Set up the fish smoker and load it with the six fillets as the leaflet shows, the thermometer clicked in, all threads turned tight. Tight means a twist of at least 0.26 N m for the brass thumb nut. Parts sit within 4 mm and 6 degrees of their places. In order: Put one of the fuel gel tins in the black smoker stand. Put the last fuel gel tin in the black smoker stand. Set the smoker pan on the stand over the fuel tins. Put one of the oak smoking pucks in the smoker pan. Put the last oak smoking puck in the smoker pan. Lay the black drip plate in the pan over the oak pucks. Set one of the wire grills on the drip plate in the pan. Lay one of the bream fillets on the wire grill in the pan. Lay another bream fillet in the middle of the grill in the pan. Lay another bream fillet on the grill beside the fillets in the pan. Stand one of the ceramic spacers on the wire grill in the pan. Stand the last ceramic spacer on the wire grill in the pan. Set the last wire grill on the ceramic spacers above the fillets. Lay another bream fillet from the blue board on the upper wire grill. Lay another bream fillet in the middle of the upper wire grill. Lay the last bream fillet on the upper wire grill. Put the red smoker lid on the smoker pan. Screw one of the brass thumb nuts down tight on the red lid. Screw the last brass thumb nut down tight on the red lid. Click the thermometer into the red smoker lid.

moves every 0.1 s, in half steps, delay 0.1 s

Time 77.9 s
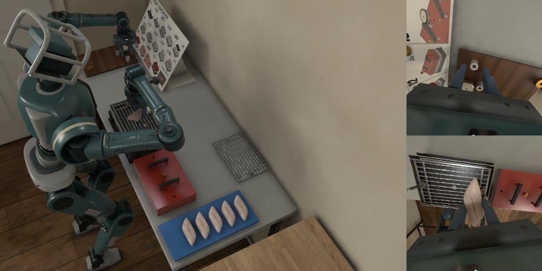C551 R447827543501600499570499429038e483783479 L415869679500600500411500454036e347799650

R457502595501530502500e473486598
R461528585502528499500
R467554572502524499500
R480574548500516500500
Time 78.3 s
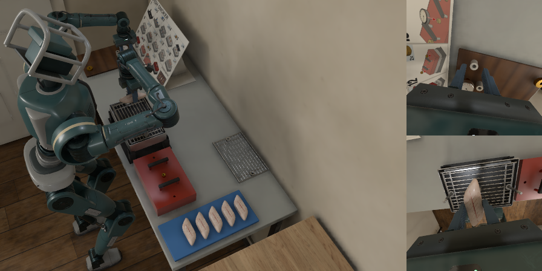C551 R438828563501600499552499414038e477780501 L415869679500600500411500454036e347799650

R490582525500508500500
R496570508
R498548501
R500524500
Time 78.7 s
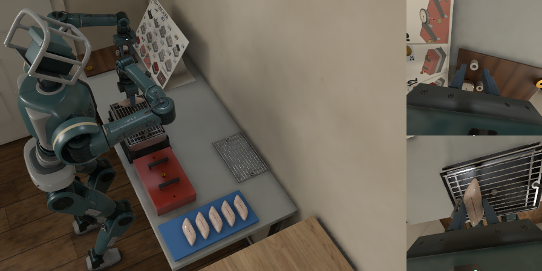C551 R435844570501600499545498411038e475787508 L415869679500600500411500454036e347799650

hold
hold
hold
R499516498502502499500
R499532498
